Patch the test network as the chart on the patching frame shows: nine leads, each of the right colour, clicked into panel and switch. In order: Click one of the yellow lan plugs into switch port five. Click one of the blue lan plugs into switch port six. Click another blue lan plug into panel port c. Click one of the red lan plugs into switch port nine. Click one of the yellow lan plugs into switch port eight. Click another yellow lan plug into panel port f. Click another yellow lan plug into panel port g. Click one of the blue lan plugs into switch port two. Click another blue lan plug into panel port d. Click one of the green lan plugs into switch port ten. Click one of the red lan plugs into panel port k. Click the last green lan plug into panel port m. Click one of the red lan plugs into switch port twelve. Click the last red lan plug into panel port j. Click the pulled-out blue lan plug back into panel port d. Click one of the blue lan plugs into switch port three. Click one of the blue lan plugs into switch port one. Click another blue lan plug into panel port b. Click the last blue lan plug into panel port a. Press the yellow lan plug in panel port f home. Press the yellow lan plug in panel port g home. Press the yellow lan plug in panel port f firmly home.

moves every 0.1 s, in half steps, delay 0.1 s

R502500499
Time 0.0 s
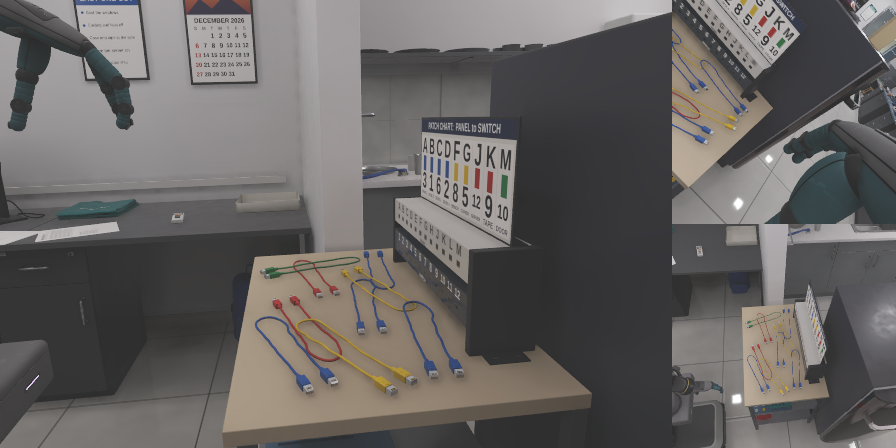C514 R436503364500600500599500516081t513490603i518589604m503590605e343488379

Rm500499500
Ri498500500m500484499
Ri496500500m500463488
Ri496500500m501453468
Ri497500500m502465463
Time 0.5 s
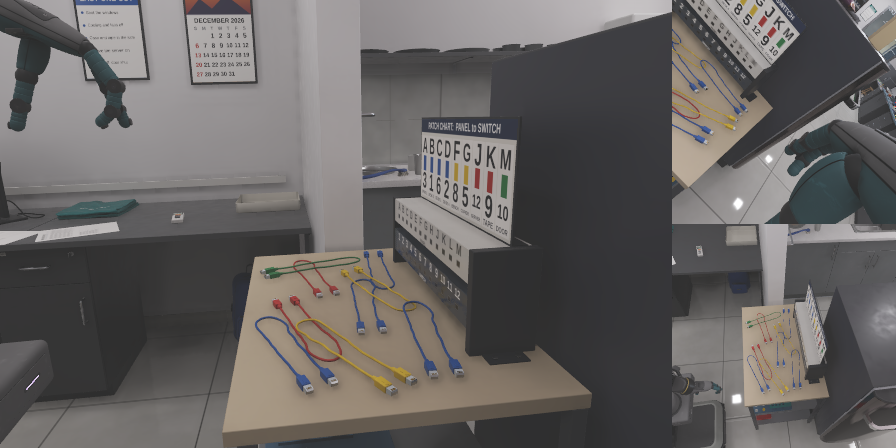C514 R436503364500600500599500516073t513490603i515589604m503561599e343488379

Rm501485473
hold
Rm500499494
hold
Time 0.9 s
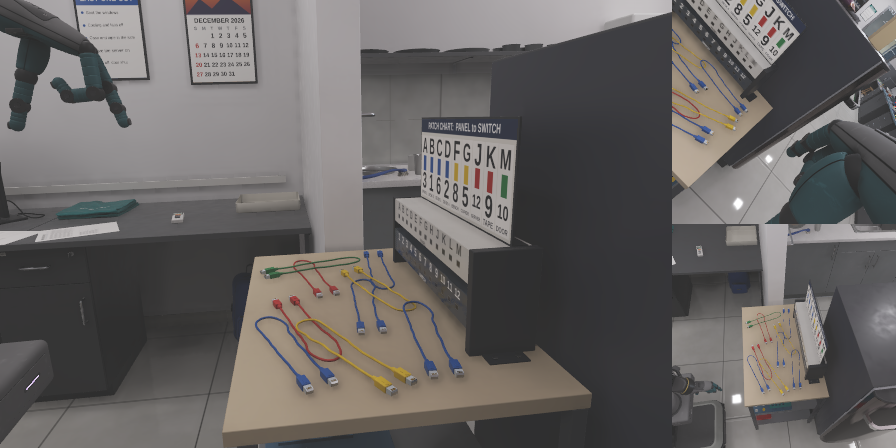C514 R436503364500600500599500516061t513490603i513589604m505537566e343488379

R503500500t500506501i500495501
R504500499t500511501i500489501
Rt500512501i500488501
R504500499t500512500i500487500
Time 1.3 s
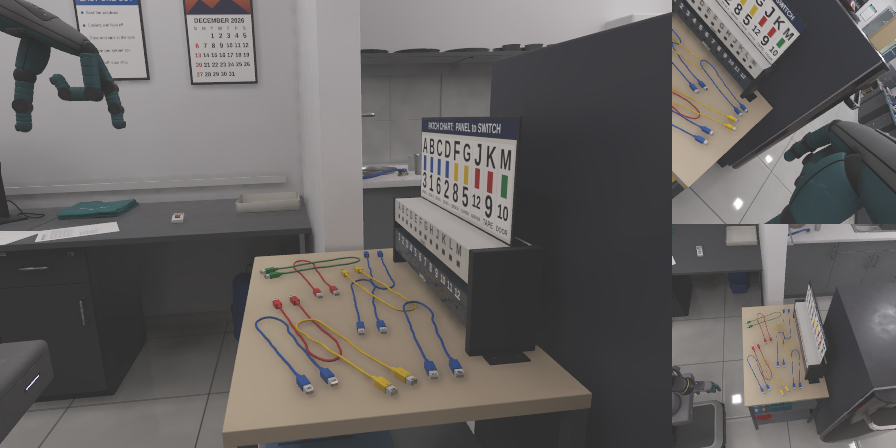C514 R436503364500600500599500516048t513497604i513580605m505536563e343488379

Rt500512500i500487500
Rt500512500i500488500
Rt500512500i500488500
Rt500510500i500495500
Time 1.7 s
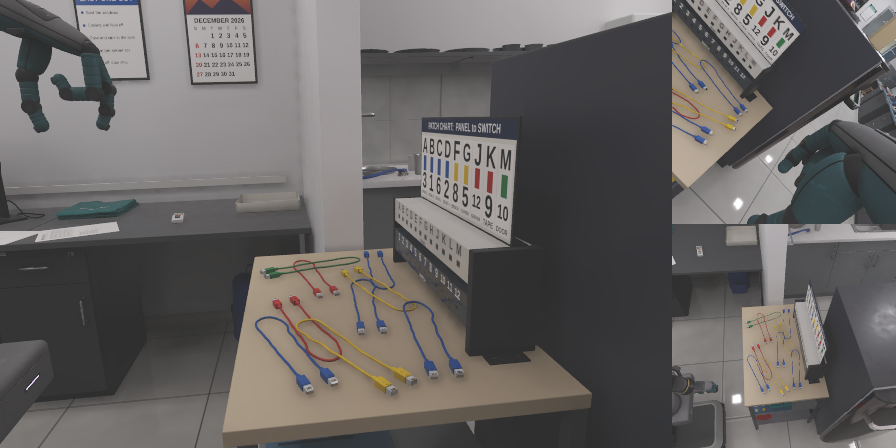C514 R436503364500600500599500516027t513512605i513565605m505536563e343488379

Rt500508500i500495500
Rt500500499i500496500
Rt501509498i501486497m500500498
R504500499t500501500i500498500m500500499
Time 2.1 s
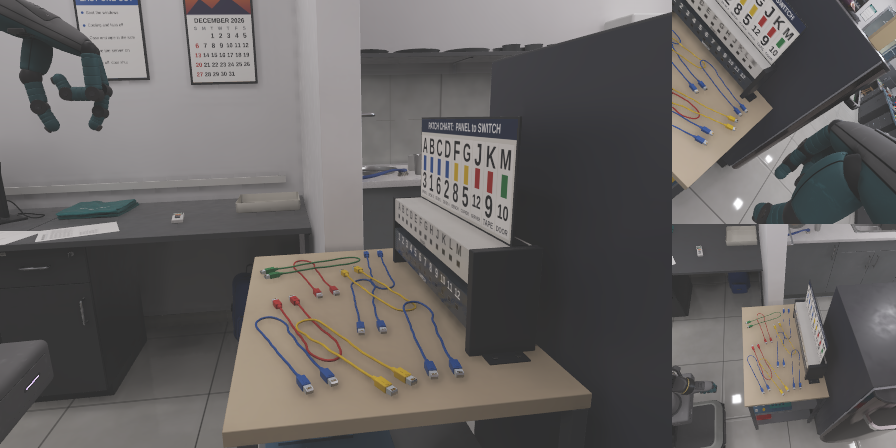C514 R436503364500600500599500516016t513519604i513558605m505536563e343488379

Rt501511498i501492498m500500499
Rt499498501i499505501m500500501
hold
hold
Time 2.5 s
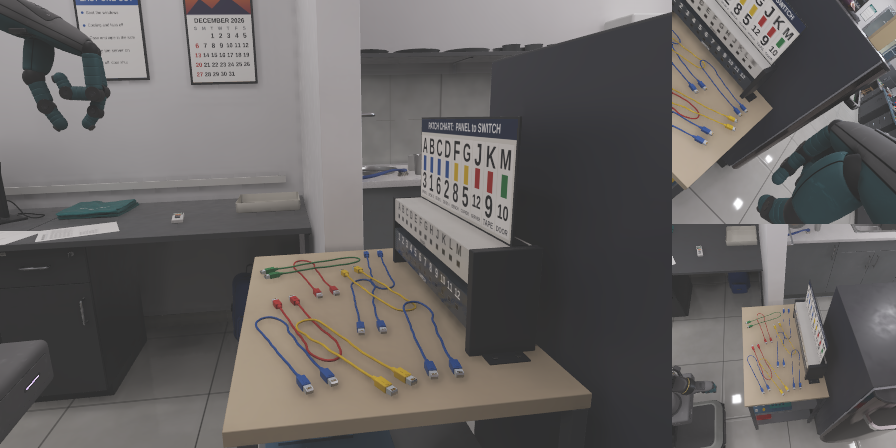C514 R437503364500600500599500516008t513525604i514554605m505536562e343488379

hold
B503505500
B508512499
B513521499
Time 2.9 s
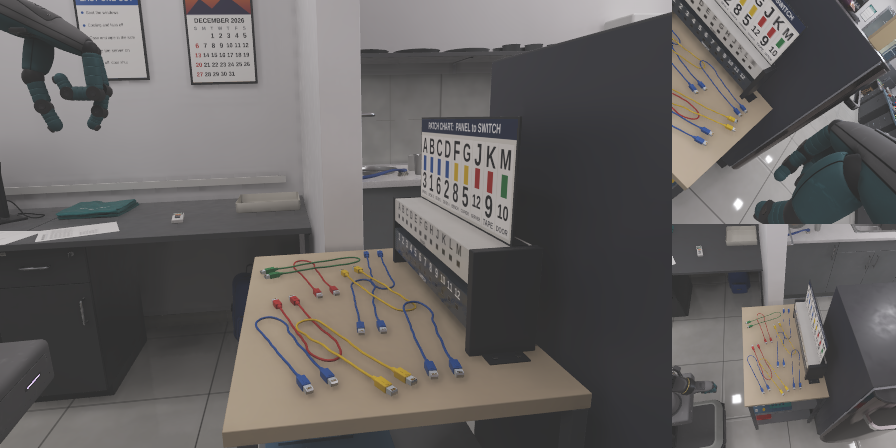C514 R437503364500600500599500516013t513521605i513557605m505536562e344488379

B518528499
B523536499
B527543498
B530549498
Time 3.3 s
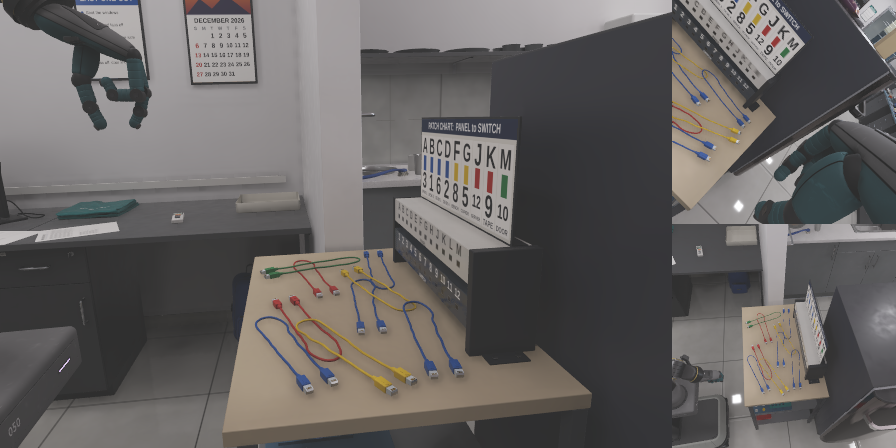C514 R443503378500600500599500515013t513521605i513557605m505536562e349488391

B533553497
B536557497
R503500500 B538560497
B539561498
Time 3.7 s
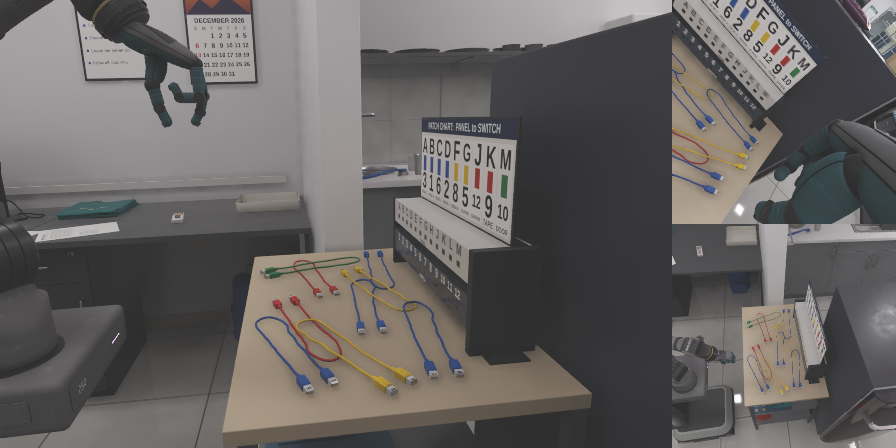C514 R453503402500600500599500515013t513521605i513557605m505536562e359488415

B539562498
B538561497
B537559497
B535555497
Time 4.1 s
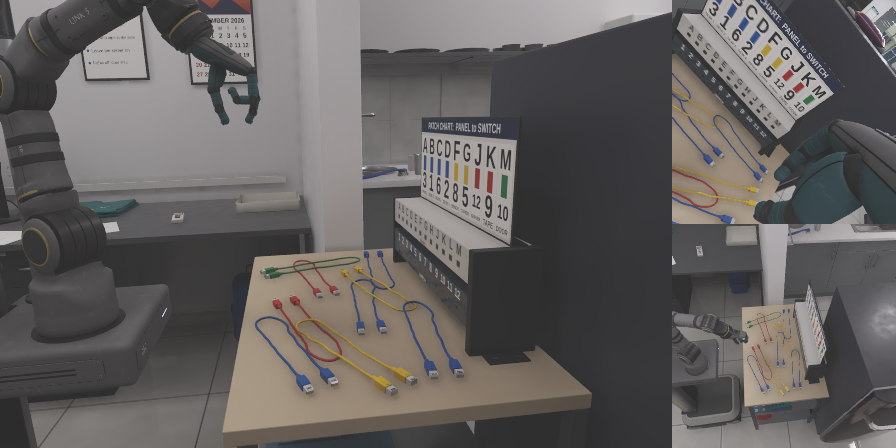C514 R467503432500600500599500514013t513521605i513557605m505536562e374488449

B532550498
B529545498
B525539498
B520532499
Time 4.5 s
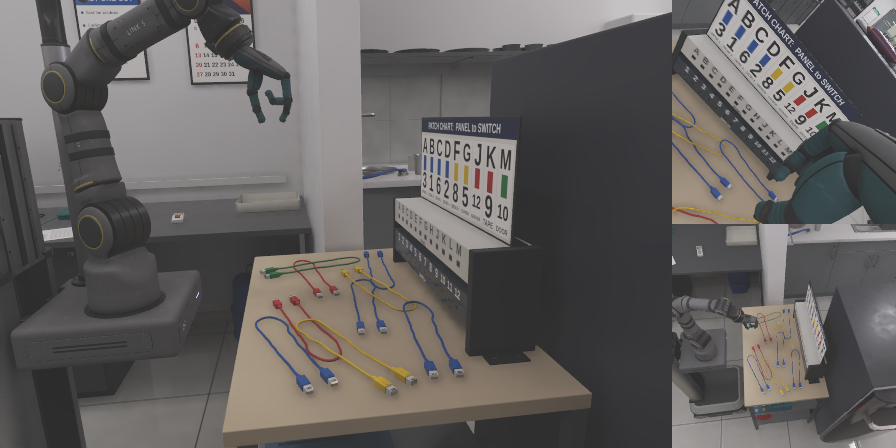C514 R476503450500600500599500513013t513521605i513557605m505536562e382488465

B515524499
B510516499
B505508499
hold
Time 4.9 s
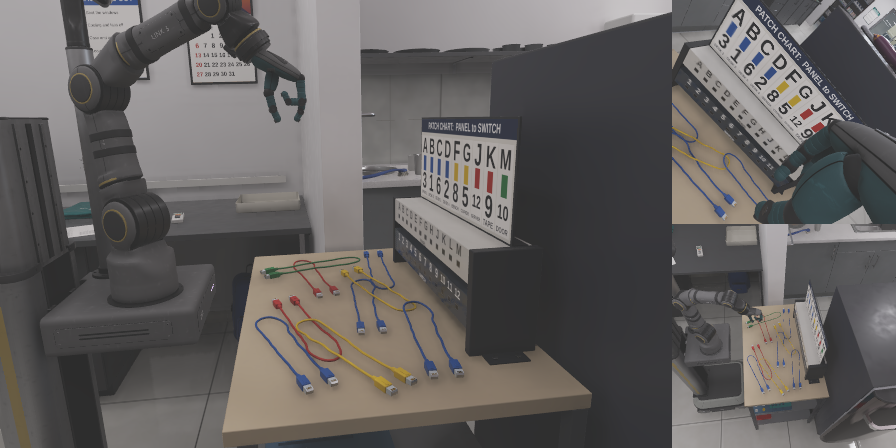C514 R480503460500600500599500513013t513521605i513557605m505536562e387488477

hold
hold
hold
hold
R506504500
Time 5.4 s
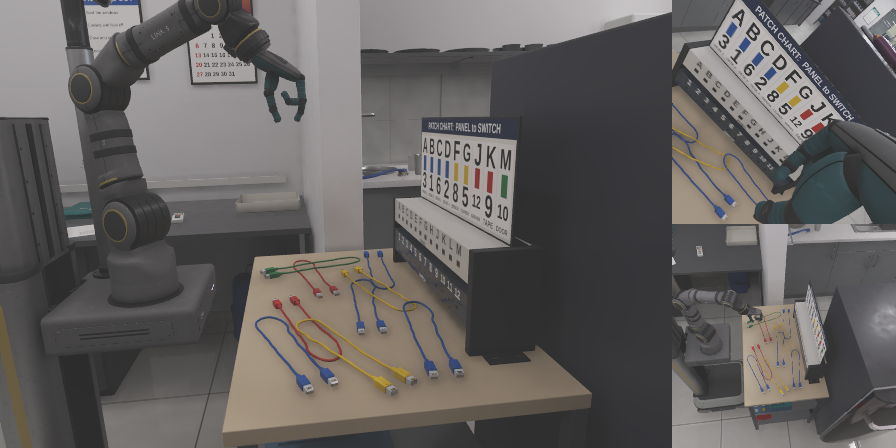C514 R480503460500600500599500513013t513521605i513557605m505536562e387488477

R518514503500498503500
R539534506501494504500
R564558513502490509500
R586586521505488512500
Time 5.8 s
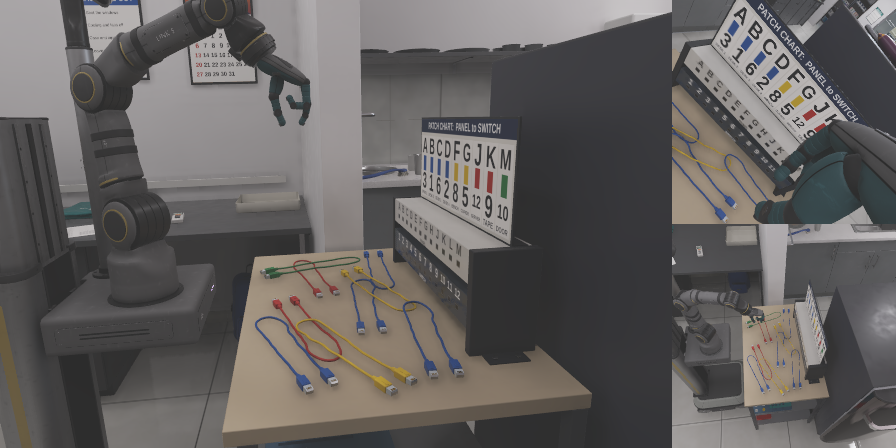C514 R483506460499600500599501515013t513521605i513557605m505536562e389488477

R604616532508484512500
R613644542512480514500
R616670555516478515500
R611690571522478516500e623518452
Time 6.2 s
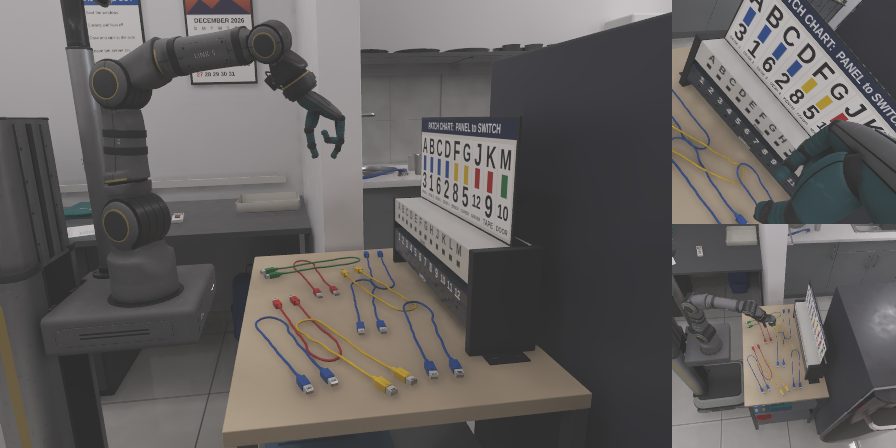C514 R501527466490599505596509525013t513521605i513557605m505536562e405487470

R600704585526478515500e628530443
R582706598533480511500e625544434
R561700611539482511500e620558431
R542688622542486509500e613570432
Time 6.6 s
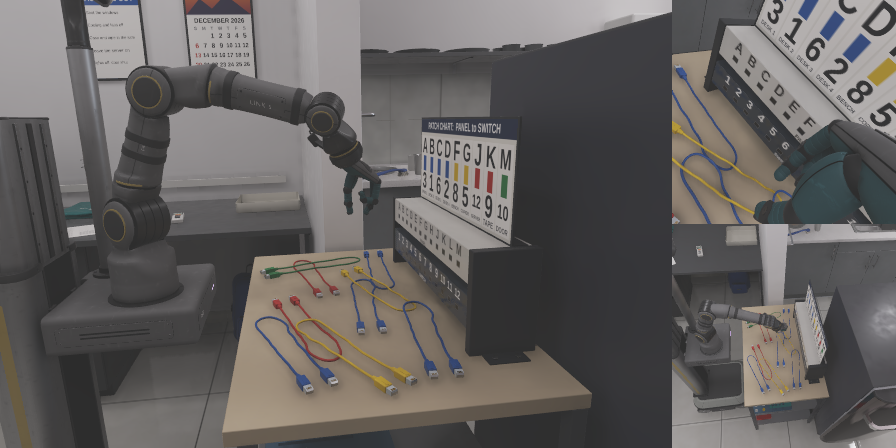C514 R514555479481597516592512536013t513521605i513557605m505536562e420490464

R526670628545492509500e604578434
R512644627545496506500e591584437
R504618621544500505500e578584443
R497592610541504504500e563582448
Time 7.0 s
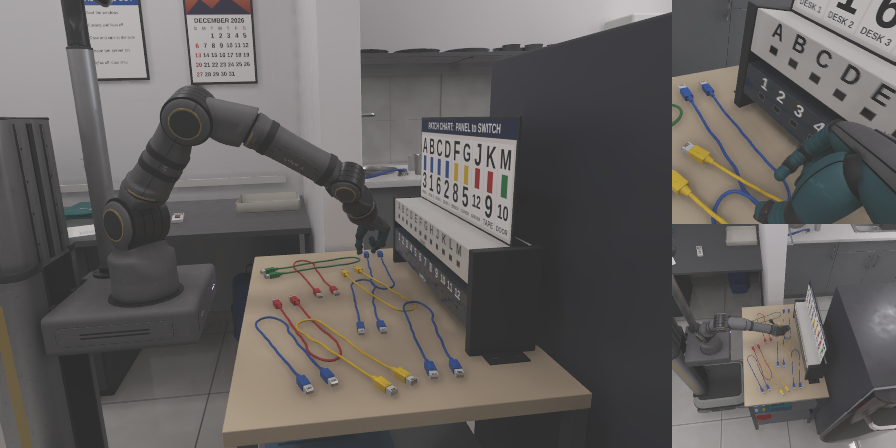C514 R518584501474588539590507544013t513521605i513557605m505536562e441505451

R494568595537506503500e550576457
R493546577531506502500e537566463
R494530558524506503500e526552472
R496518538515504503500
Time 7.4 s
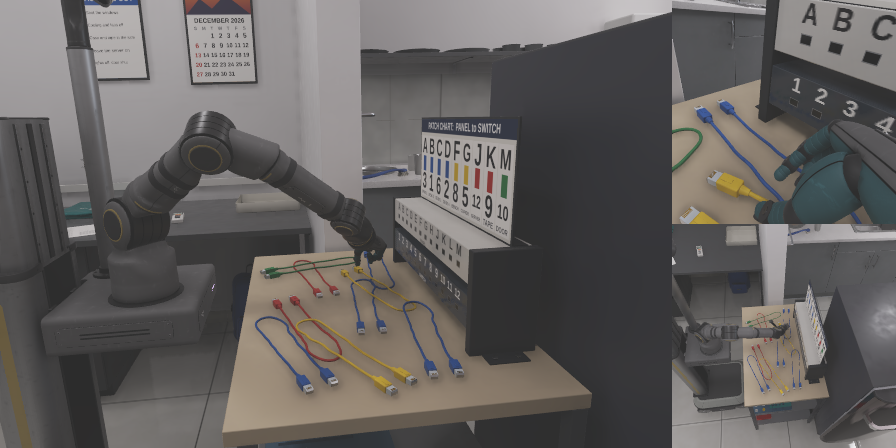C514 R517592514474580553591501542013t513521605i513557605m505536562e447514446

hold
R499504508
hold
hold
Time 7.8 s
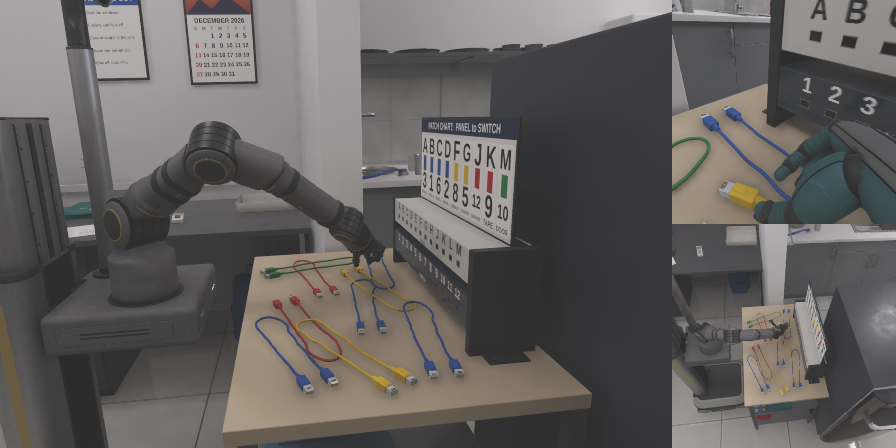C514 R517594518474577557591500541013t513521605i513557605m505536562e449518444

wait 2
R497502505
R492506515502496499500
R488512526502494499500
R485514531502492499500
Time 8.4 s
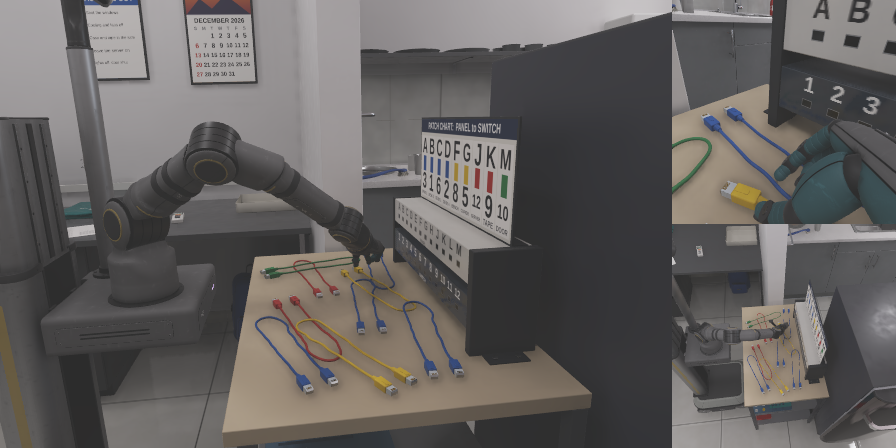C514 R516594520474577558591500542013t513521605i513557605m505536562e449519444

R485512529501494502500
R488510523
R493506514
R497504505500498500500
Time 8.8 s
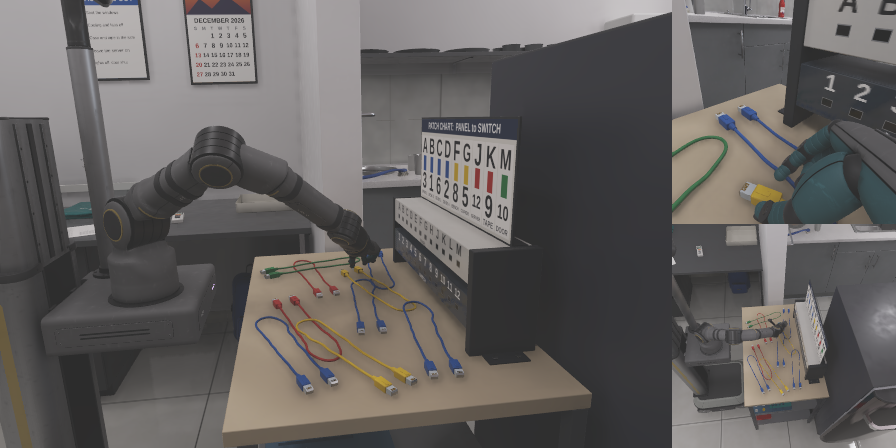C514 R514596524472577557589500545013t513521605i513557605m505536562e451520445

R498500501
hold
hold
hold
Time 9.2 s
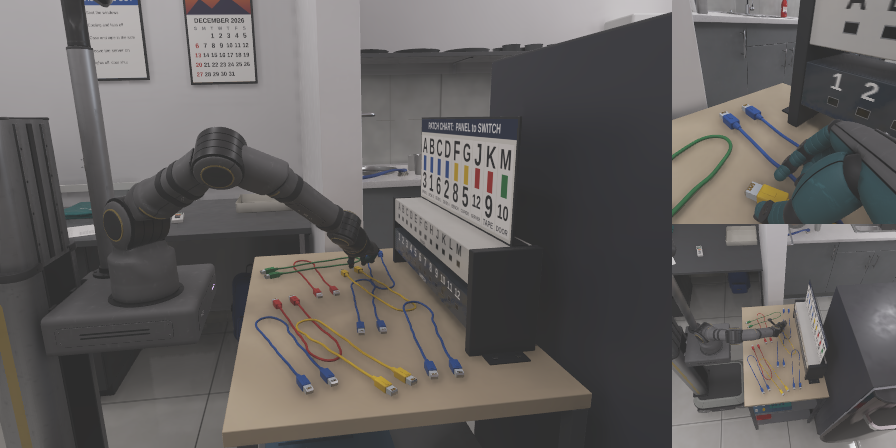C514 R514597525471577557589500546013t513521605i513557605m505536562e451520446

hold
R500502500
R500504500
R500506500
R502508499
R502508499
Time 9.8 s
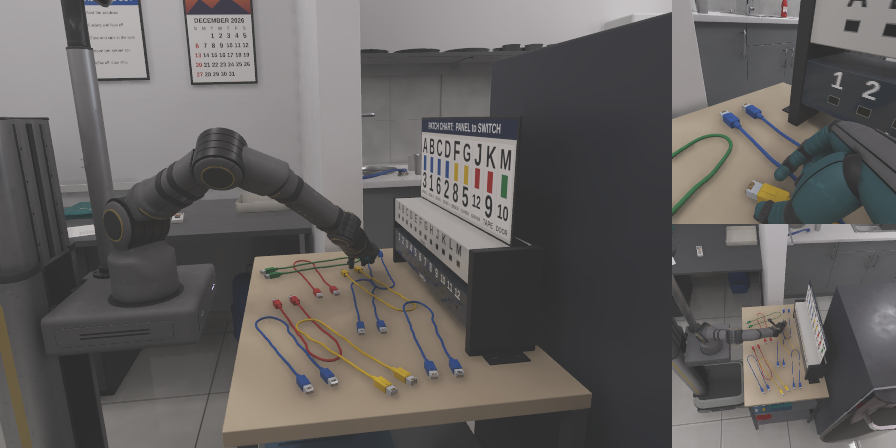C514 R513597525471577557589500545013t513521605i513557605m505536562e451521446

R502508499
R500506500
R500506500
R500506500
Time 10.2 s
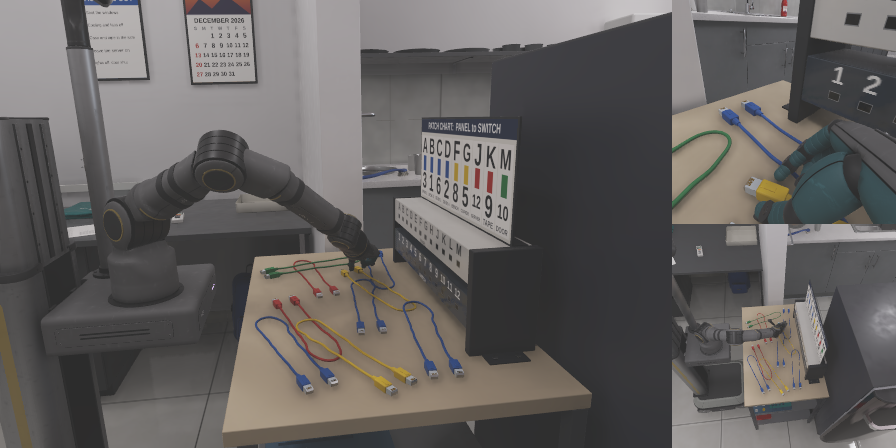C514 R514599525471577557589500545013t513521605i513557605m505536562e452522445

R500508500
R499508498
R499508498
R499506498
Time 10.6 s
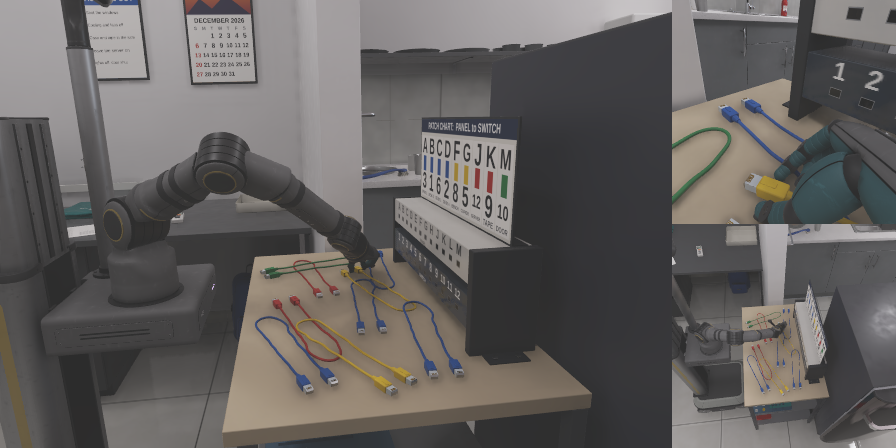C514 R514600525471577557589500545013t513521605i513557605m505536562e452523445

R500508500
R500510500
R500500500t499500500
Rt498500500
hold
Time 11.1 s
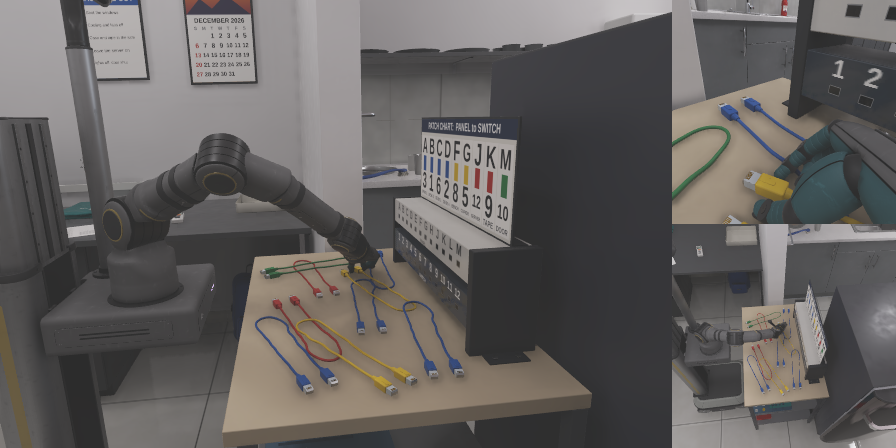C514 R514600524471577557589500546013t514521605i513557605m505536562e452523445

hold
Rt498500500
hold
Rt499504500i500497500
R500498503500502500500t499505500i500496500
R500498503500504500500t499505500i500496500
Rt499505500i500496500
R498498501500504500500t499505500i500496500
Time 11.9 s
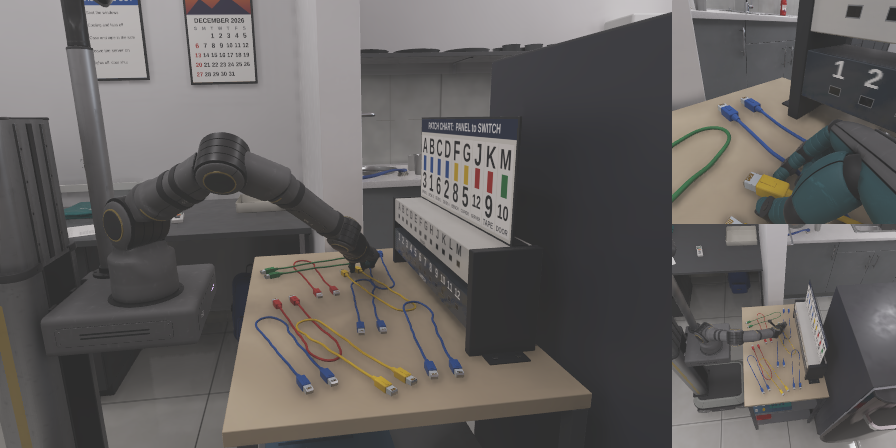C514 R514600525471577557589500545008t513525605i513554605m505536562e452523445

Rt500505500i500495500
Rt500502499i500498499
R500500500t501506498i501494498m500500499
Rt501509497i501492497m500500497
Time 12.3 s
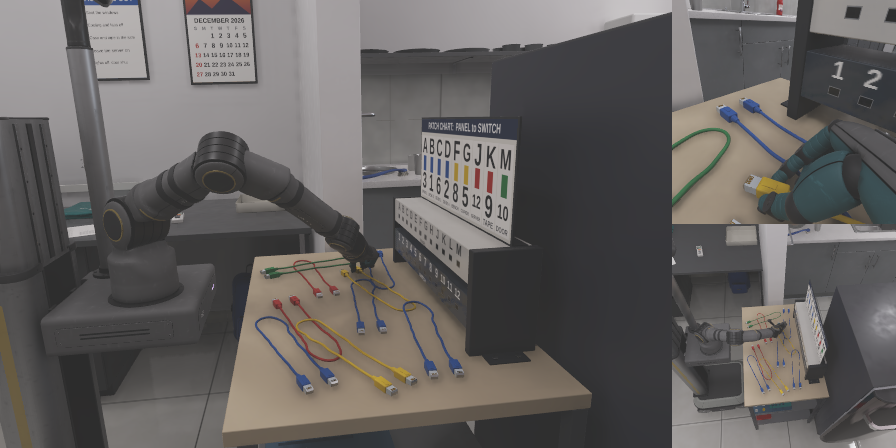C514 R513600525472577557590500543004t513528605i513552606m505536562e452522445

Rt501505498i501496499
Rm500500497
Rt500504499m500500497
R502488499t500506498i500495498
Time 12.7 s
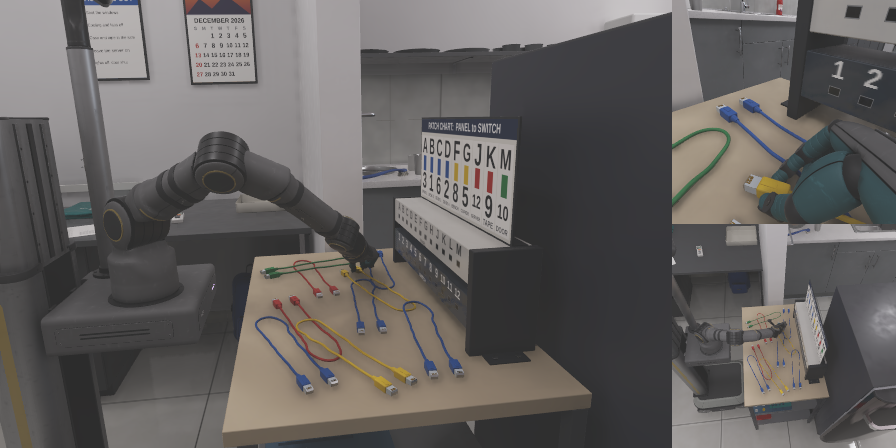C514 R513600525472577557590500543003t513528604i513551605m505536560e452522445

R502470499i500494498m500500497
R507450496500510500500t501507498
R516436494499528498500m500500498
R525438492499546498500m500501498
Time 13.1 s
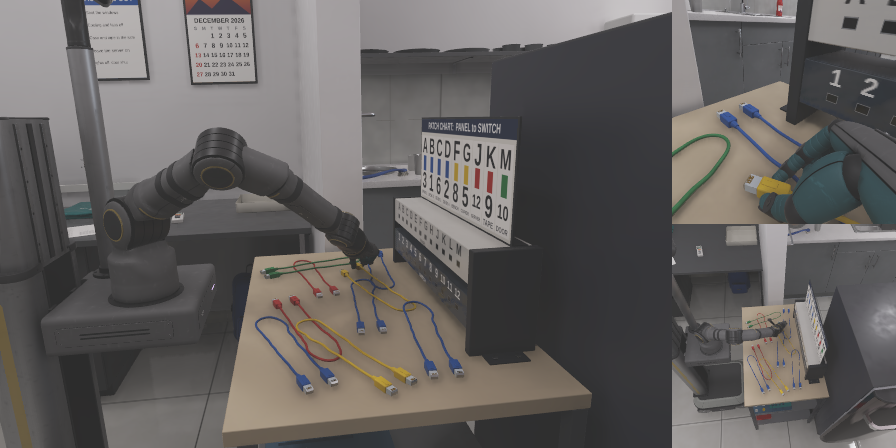C514 R514597525473577558590500543003t513528604i513551605m505537556e451520446

R529452491499558498500
R529468491499566498500
R529480491500568500500
R529484491500570500500
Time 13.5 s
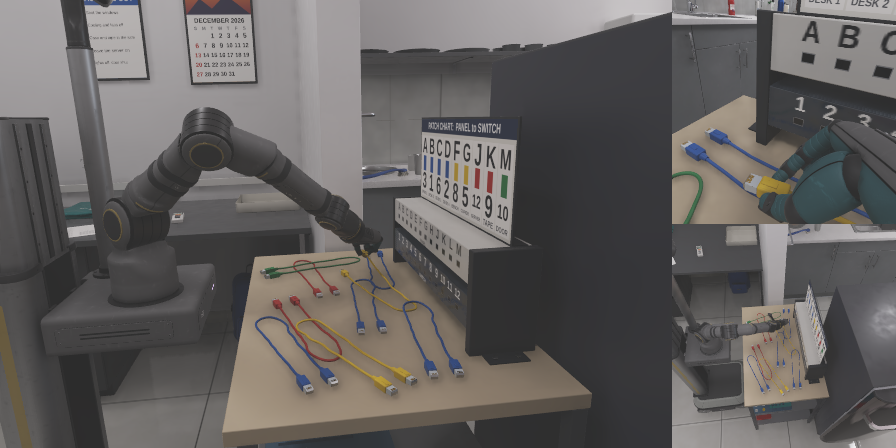C514 R519588523493578563599500512004t513528604i513551605m505538554e445510449

R531486490498570501500t500508498i501492498
R527486485497570500500t501509497i502491497m500500499
R521486479497570500500t501511497i502489497
R515486469497568500500t501512496i502488496e488476547
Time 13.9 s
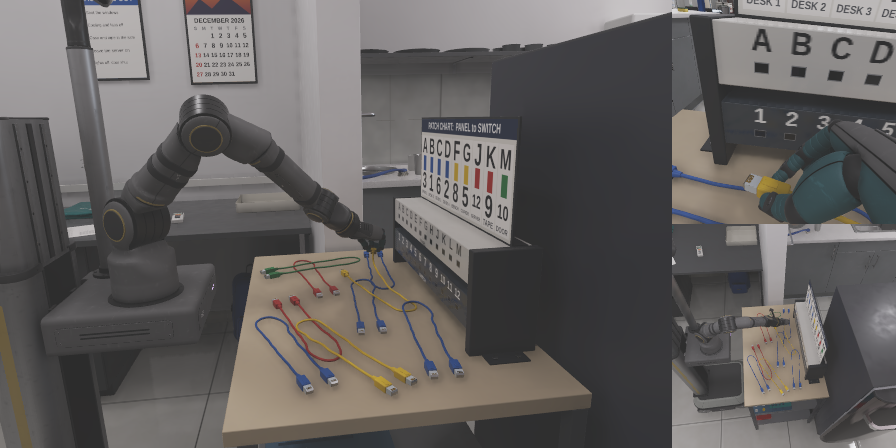C514 R524586522516578561597500474003t513529604i513551605m505538554e442504458

R509486458497570500500t501513496i502487495m500500499e487482537
R502486451498570501500t501514495i502486494
R497486444498570501500i502486495
R494486441498570501500i502487495
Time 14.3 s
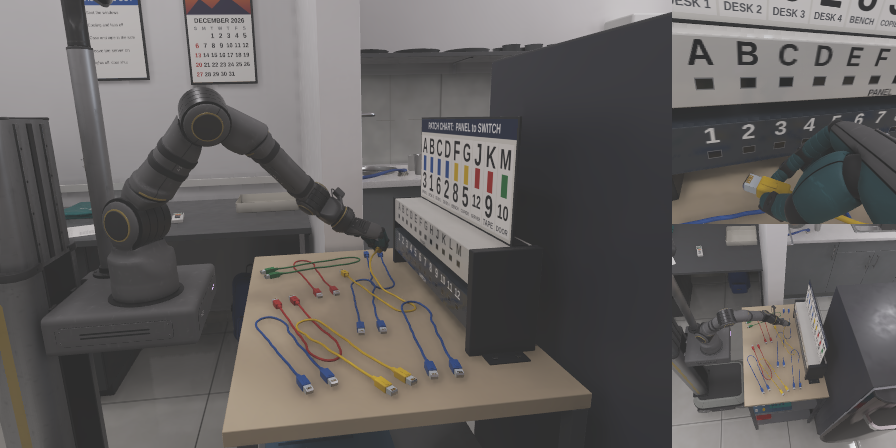C514 R527584516535578552583500444003t513529604i514550605m505538553e441502462

R495486439498568501500
R495486439498568501500
R495488439498568501500
R500490442498568501500
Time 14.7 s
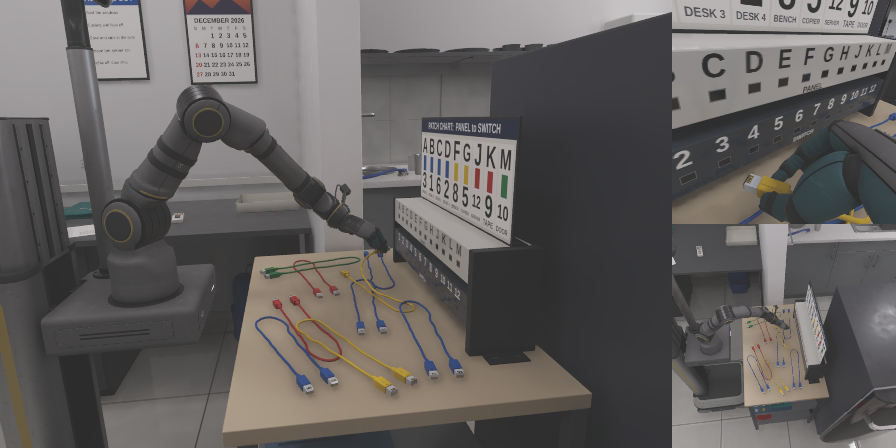C514 R526582506551579535557500418003t513529604i514551605m505538553e440501466

R507496444500568503500
R523508454500558503500
R538522467500546503500
R546532479498528501500t502512496i501489496
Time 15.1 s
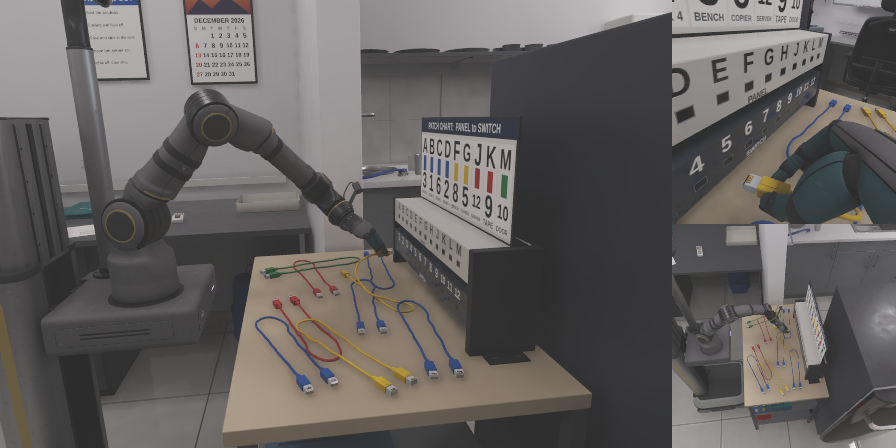C514 R527581497559579515524501403003t513529604i514551605m505538553e443503469

R542532490t502510497i501490497
R529524496499506498500t502512496i502489496
R516512500t502510497i502490497
Rt501505499i501494498
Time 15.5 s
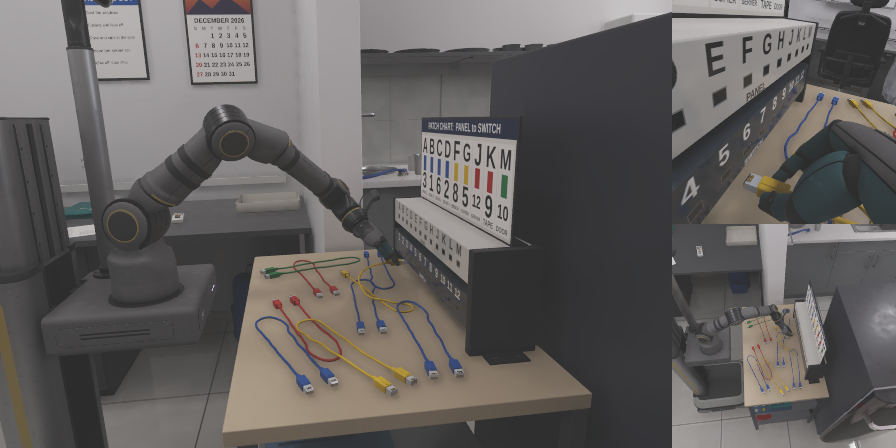C514 R534586494560580507512500401003t513529604i513551605m505538553e450511471

hold
Rm500500501
Rt500507498
hold
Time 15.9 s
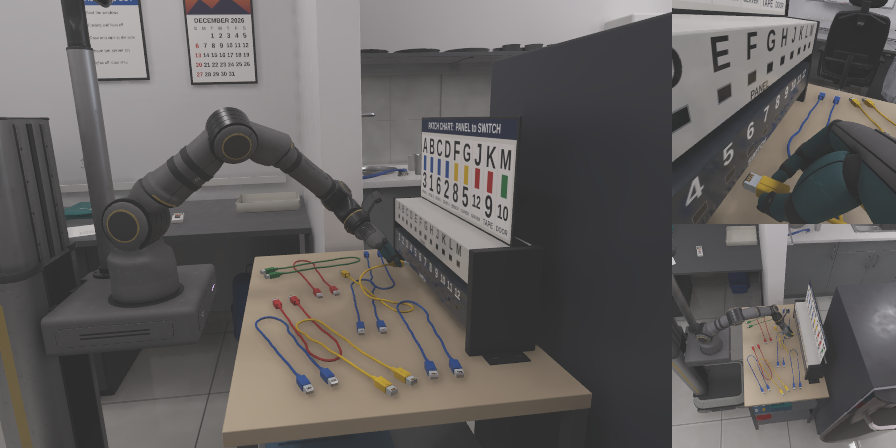C514 R534586494560579507511500401004t514528605i513551605m505538553e451511471

hold
hold
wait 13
R503498500
R506498500500498500500
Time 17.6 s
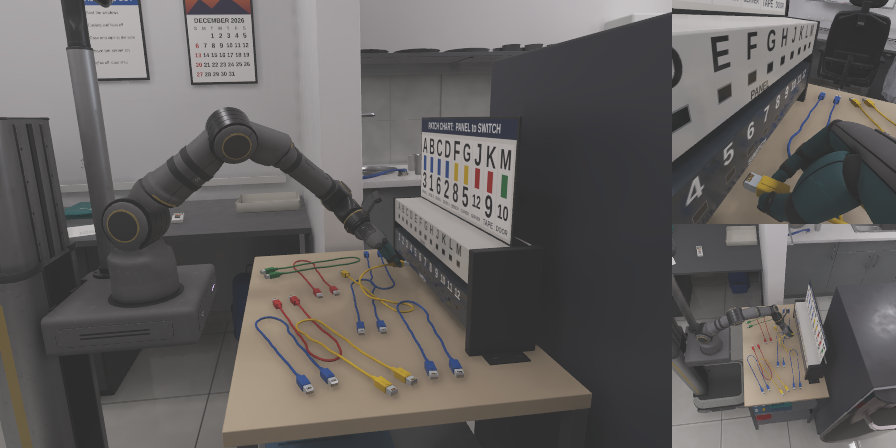C514 R534586494560579507511500401004t513528604i513551605m505538553e451511471

R510498502499498498500
R513500502499496498500
R514500504
R514500504499498498500
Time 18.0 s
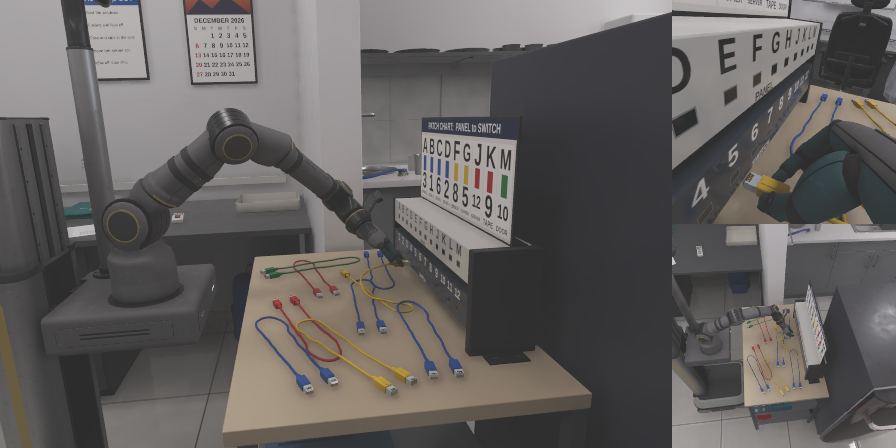C514 R536586495561579507512499401004t513528604i513551605m505538553e451512472

R514498501
R513498500
R510498499
R508500501503504500500
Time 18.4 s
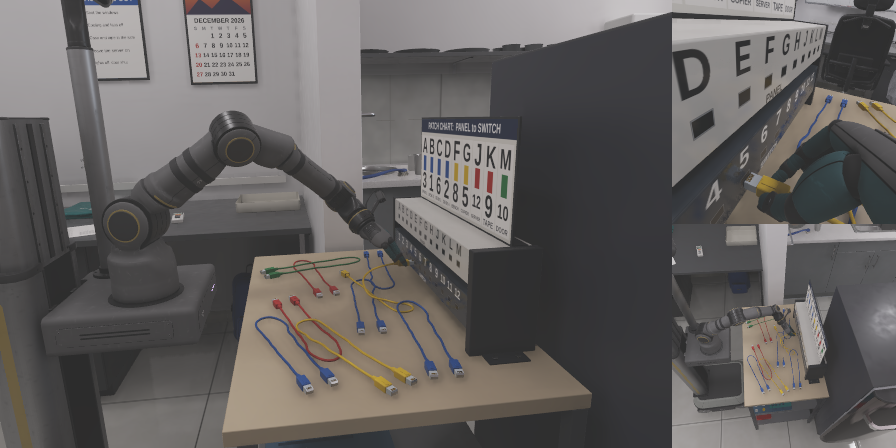C514 R538586495561579507513499401004t513528604i513551605m505538553e452513472

R507500502506506500500
R507500502508508501500
R510498502508508501500
R510500502506508500500
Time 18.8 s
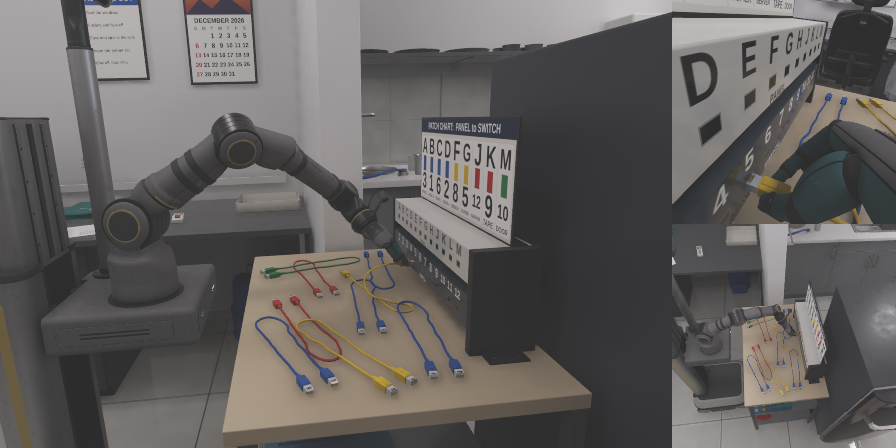C514 R539586496561579507510501401004t513528604i513551605m505538553e453515473

R510500502506506500500t501508498i501492498
R510500502t501509497i501490497
R510500502503502500500t502510497i502489497
Rt503511497i502487496m500500499
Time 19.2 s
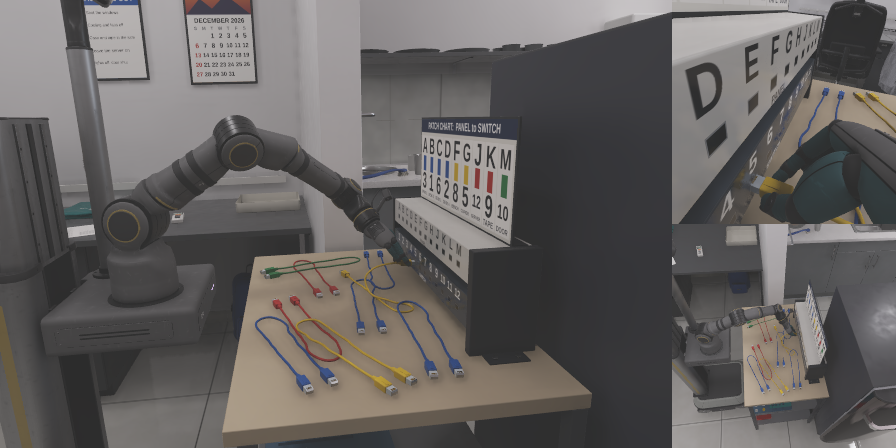C514 R540586496561579507507504400003t512529604i513551605m505538553e454515473

Rt504512496i503486495
Rt504513495i503485494
hold
Rt503513496
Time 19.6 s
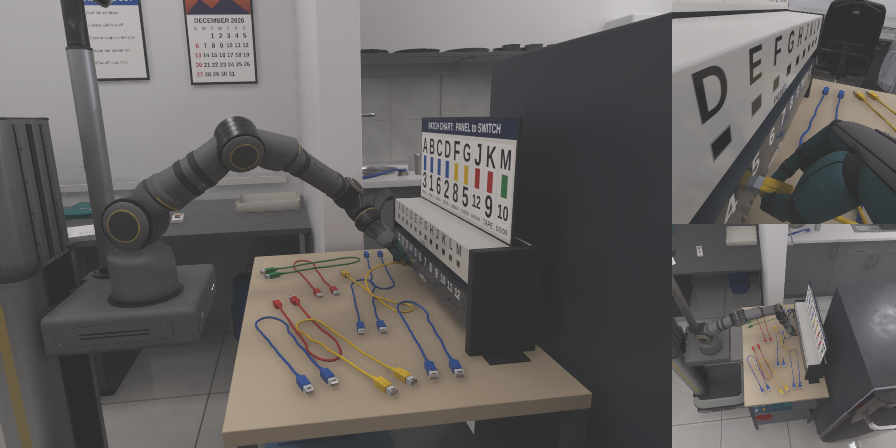C514 R540586496561579507506504400003t512529604i514551605m505538553e454516473

hold
R504500502502500499500t504523490i503477489m500500501
R504500502504502499500t507534481i507467479
R505500503506504500500t507536479i507465477
R508502503508504501500
R511502504508504501500t508535479m500500499
